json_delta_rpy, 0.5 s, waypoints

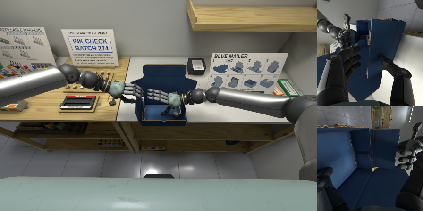R 522 26 98, -1 93 -36, -1 36 93, 126, tips 0 -95 128, 23 102 129, 0 101 129, -23 102 129. L 531 116 152, 2 -82 -57, 0 57 -82, 45, tips 0 32 146, 23 -31 147, 0 -30 147, -23 -31 147. Base. Head 1 55. Camera 124 1 670, 57 1 -82, 1 -100 0

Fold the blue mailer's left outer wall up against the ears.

{"right": {"position": {"x": -2.1, "y": -1.9, "z": 0.0}, "rotation": {"roll": 9.3, "pitch": 0.6, "yaw": 0.1}, "thumb": {"thumb_x": 0.0, "thumb_y": -23.7, "thumb_z": -23.1}, "index": {"index_x": 0.0, "index_y": 0.8, "index_z": -0.6}, "middle": {"middle_x": 0.0, "middle_y": 0.0, "middle_z": -0.1}, "ring": {"ring_x": 0.0, "ring_y": -0.2, "ring_z": 0.3}}, "left": {"position": {"x": -17.2, "y": -34.7, "z": -10.3}, "rotation": {"roll": 1.0, "pitch": 0.1, "yaw": 0.1}, "thumb": {"thumb_x": 0.0, "thumb_y": -0.9, "thumb_z": -0.2}, "index": {"index_x": 0.0, "index_y": 0.4, "index_z": -0.1}, "middle": {"middle_x": 0.0, "middle_y": -0.3, "middle_z": 0.1}, "ring": {"ring_x": 0.0, "ring_y": -0.3, "ring_z": 0.0}}, "base": {"forward": 0.0, "left": 0.1, "turn_left": 0.0}}
